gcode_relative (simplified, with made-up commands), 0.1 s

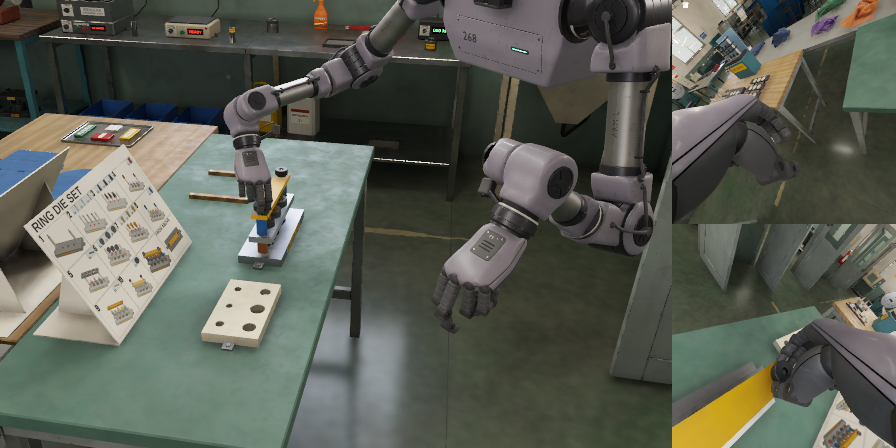R 355 -421 150, -1 -2 -100, 28 96 -2, 26, tips 14 27 124, 22 68 125, 5 68 125, -11 41 64, -27 38 58. L 439 310 314, 0 0 -100, -100 0 0, 36, tips 15 -21 124, 23 -72 125, 5 -72 126, -11 -40 66, -27 -37 59. Base. Camera 1027 812 869, -51 -71 -48, -81 58 2

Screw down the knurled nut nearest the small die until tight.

T1 G91 G1 X0.2 Y0.0 Z-0.4 A0.0 B-0.3 C-11.2 S10.6
T1 M100 (ring) 0.0 0.0 -1.2
T1 M100 (little) 0.0 0.0 -1.2
T2 G91 G1 X0.0 Y0.0 Z0.0 A0.0 B0.0 C0.0 S36.2
